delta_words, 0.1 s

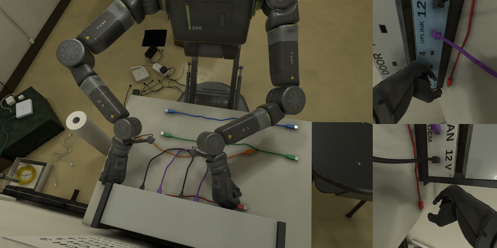R -353 810 183, -70 70 -15, 21 1 -98, 15, tips 15 26 125, 15 68 125, 6 43 74, -10 40 66, -22 39 60. L 92 809 104, 66 69 -28, 39 0 92, 15, tips 15 -26 125, 15 -68 126, 7 -44 74, -10 -40 66, -21 -39 60. Camera 1653, -8 90 43, 100 9 0

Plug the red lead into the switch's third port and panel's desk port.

R left 4 down 11 near 4 open 1t500500500i500500500m500500500r500500499l500500500 L right 3 down 11 near 4 close 1t500501500i500501500m500500500r500500500l500500500
